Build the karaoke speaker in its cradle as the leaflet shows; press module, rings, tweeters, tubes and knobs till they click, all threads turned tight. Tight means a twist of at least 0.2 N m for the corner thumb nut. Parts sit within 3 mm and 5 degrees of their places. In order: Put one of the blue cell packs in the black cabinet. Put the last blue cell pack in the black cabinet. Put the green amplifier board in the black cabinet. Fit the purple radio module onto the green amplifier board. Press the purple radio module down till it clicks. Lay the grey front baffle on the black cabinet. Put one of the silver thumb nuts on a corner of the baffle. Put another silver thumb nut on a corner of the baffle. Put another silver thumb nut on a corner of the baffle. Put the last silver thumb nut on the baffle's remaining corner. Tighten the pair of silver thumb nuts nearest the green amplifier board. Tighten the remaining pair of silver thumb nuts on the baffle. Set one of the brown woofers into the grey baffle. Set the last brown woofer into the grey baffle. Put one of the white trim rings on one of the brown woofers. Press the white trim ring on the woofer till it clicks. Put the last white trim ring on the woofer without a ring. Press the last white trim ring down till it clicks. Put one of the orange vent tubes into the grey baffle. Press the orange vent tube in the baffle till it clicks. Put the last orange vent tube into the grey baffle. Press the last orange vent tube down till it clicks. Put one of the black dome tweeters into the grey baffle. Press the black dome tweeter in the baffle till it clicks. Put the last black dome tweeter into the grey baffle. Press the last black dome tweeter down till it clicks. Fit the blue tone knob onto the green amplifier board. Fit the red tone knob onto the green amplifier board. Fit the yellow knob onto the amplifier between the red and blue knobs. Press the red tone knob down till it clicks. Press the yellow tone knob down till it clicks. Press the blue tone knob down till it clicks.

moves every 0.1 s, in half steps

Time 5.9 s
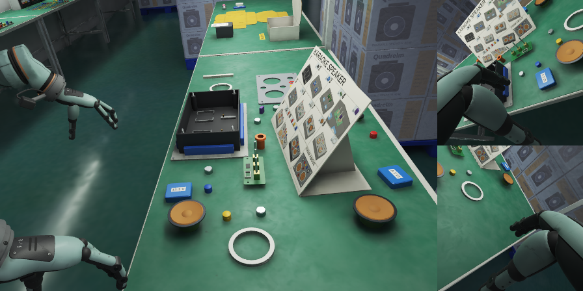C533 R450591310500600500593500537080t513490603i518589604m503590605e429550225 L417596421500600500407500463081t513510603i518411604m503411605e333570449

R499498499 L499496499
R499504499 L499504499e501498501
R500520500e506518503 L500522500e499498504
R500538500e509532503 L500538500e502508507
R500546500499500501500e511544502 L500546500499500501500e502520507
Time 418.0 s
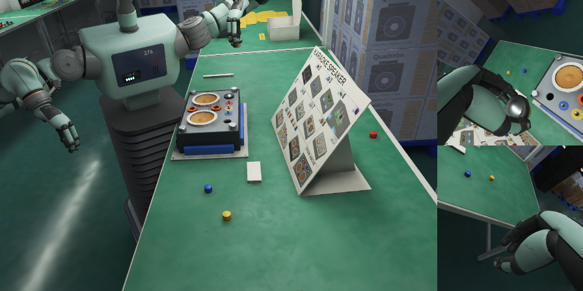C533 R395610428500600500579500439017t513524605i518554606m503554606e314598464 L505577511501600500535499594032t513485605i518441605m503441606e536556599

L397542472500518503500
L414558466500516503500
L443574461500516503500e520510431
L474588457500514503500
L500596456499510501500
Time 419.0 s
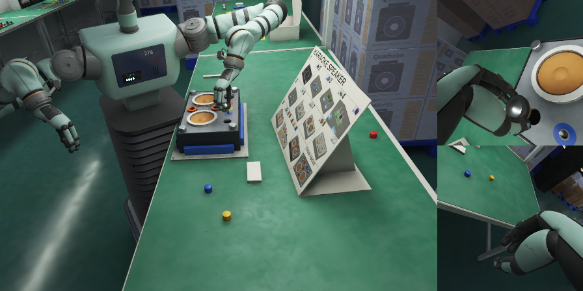C533 R396610428500600500579500439017t513524605i518554606m503554606e314598464 L495622489500600502555498584032t513485605i518441605m503441606e546570571

L501544496
L499518501
hold
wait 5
L500498503
hold
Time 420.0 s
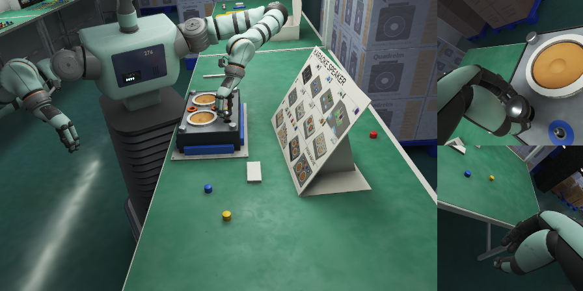C533 R395610428500600500579500439017t513524605i518554606m503554606e314598464 L495627489500600501555499584032t513485605i518441605m503441606e547573569

hold
hold
L500500500504502496500
L499502499511502491500
L498502496512500490500
L498502496512500490500
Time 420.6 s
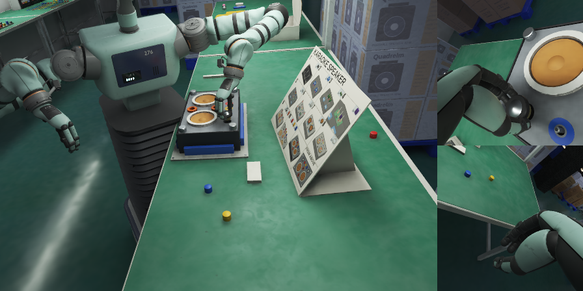C533 R395610428500600500579500439017t513524605i518554606m503554606e314598464 L496628488506600507555491583032t513485605i518441605m503441606e547574565

L497504500
L499506501
L499502501
L497500500
L499500501494500503500t500486498m501506498
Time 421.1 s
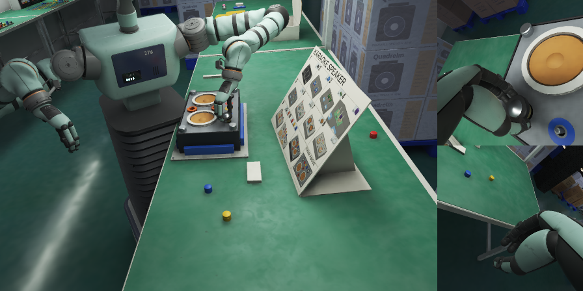C533 R395610428500600500579500439017t513524605i518554606m503554606e314598464 L495629488508599511555487583032t513485605i518441605m503441606e546574562

L502500504489500506500
L504500507486500509500
L503502508485500510500
L502500507489500506500
hold
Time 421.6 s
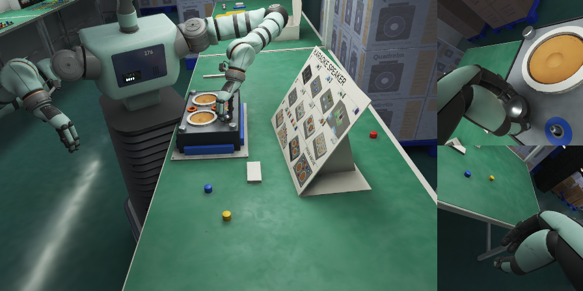C533 R395610428500600500579500439017t513524605i518554606m503554606e314598464 L496630489501600499555500583032t512485605i518441605m504441605e547575569

L499496501499500501500
hold
hold
L500504503
L500510503
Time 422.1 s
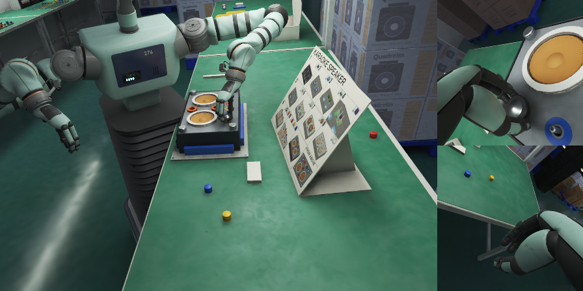C533 R395610428500600500579500439017t513524605i518554606m503554606e314598464 L496631489501600499555501583032t512485605i518441605m504441605e547575570

hold
L499500501
hold
hold
Lt501490498i499505499m500504498
Lt500496500i500502500m500501500
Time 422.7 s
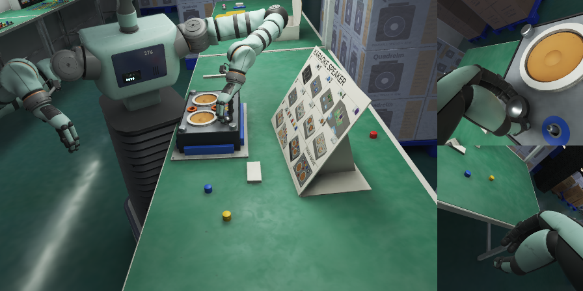C533 R395610428500600500579500439017t513524605i518554606m503554606e314598464 L496632489501600499555500583032t512486605i518441605m504441605e547576569

Lt500501500i500499500m500499500
Lt500501500i500499500m500499500
Lt500502500i500498500m500498500
Lt500502500i500498500m500498500
Lt500505500i500494500m500493500
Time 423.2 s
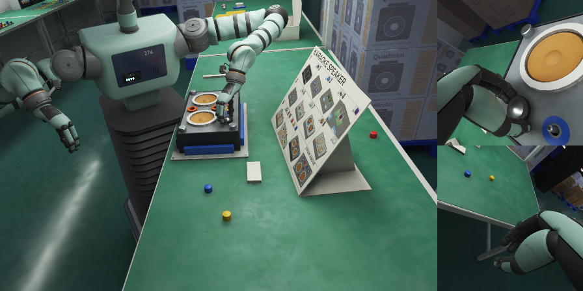C533 R395610428500600500579500439017t513524605i518554606m503554606e314598464 L496632489501600499555500583037t512488605i518438605m504438606e547576569

Lt500503500i500494500m500493500
Lt500501500
Lt500499500
L500496503
L502484504499500501500
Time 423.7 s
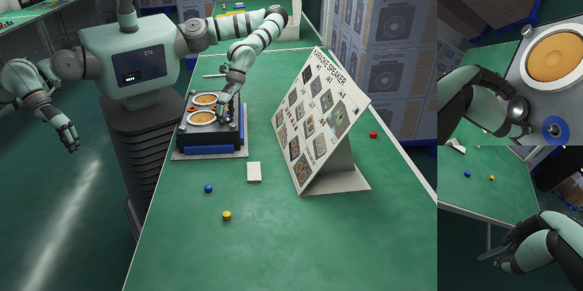C533 R395610428500600500579500439017t513524605i518554606m503554606e314598464 L496631489501600499555501583046t512490605i518432605m504432606e547576570

L502474504499500504500
L500480503
hold
hold
hold
Lt500494500i500506500m500506500
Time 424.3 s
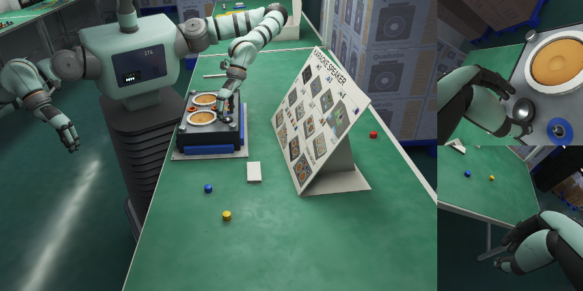C533 R395610428500600500579500439017t513524605i518554606m503554606e314598464 L496629489499600499555502583045t512490605i518433605m504432606e547575571

Lt500489500i500511500m500512500
L500496503t500488500i500511500m500512500
Lt501494499i500504499m500503499
Lt502480494i499513496m500507497
Lt500497499i500502499m500502499
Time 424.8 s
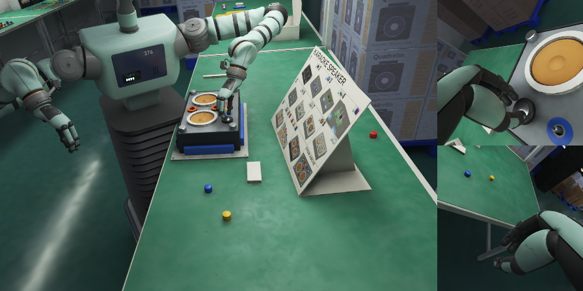C533 R395610428500600500579500439017t513524605i518554606m503554606e314598464 L496628489499600499555502583011t513471603i517449603m504445604e547574571

Lt501487496i500509498m500506499
Lt499507502i500496502m500499501
L499502501t500496499i500502500m500501500
L499510501t499508502i500495501m500498501
L500514503i500496501
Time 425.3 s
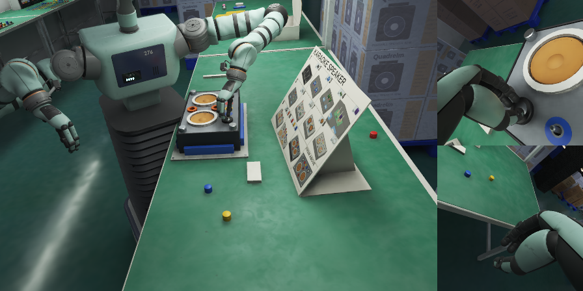C533 R395610428500600500579500439017t513524605i518554606m503554606e314598464 L496630489499600498555502583012t513472603i518448604m504446605e547575571

L500514503
L500516503t500505502
L501524501t500506502i500497501m500498501
L503526503t500507502i500496501
L503526503t500508502m500498501
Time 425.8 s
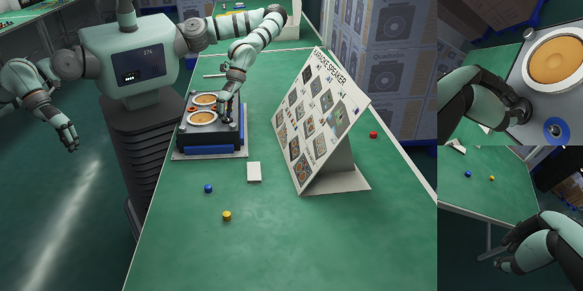C533 R395610429500600500579500439017t513524605i518554606m503554606e314598464 L496630489499600498555502583013t512472603i517447604m504446605e547576570

L503500500500500500500t500510502i501495501m500497501
R503498500 Lt500511503i501495502
hold
Lt499508502i500501500m500501500
Lm500501500
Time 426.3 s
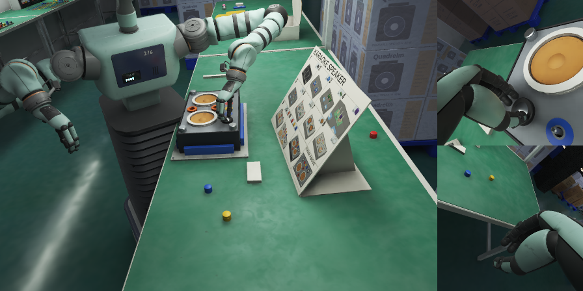C533 R395610428500600500579500439017t513524605i518554606m503554606e314598464 L496630488499600498555502583020t513476605i518443606m504444605e547576570

Rt500502500i500499500m500499500
R516502501500498500500t500496500i500504500m500505500 L503490503t500509502
R537512499500494500500t500490500i500510500m500511500 L503472503t500509501
R564522496500488500500t500485500i499514500m500515500 L500468503t500500499
R586530496500484500500t500489499e578542452 Lt500495499
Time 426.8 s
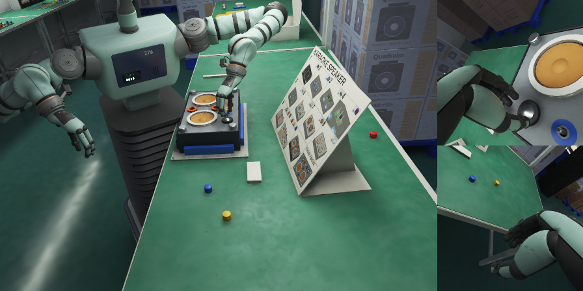C533 R406615427500600500583500444039t513514605i518565606m503566606e320601459 L496626489499600498555502583025t513482605i518444606m504444605e547574571

R600536495500482500500e595552454 L499494501t500494499
R607538493499480499500e602550461
R609538495499480499500e602548470
R609540495499480499500
R609540495499480499500
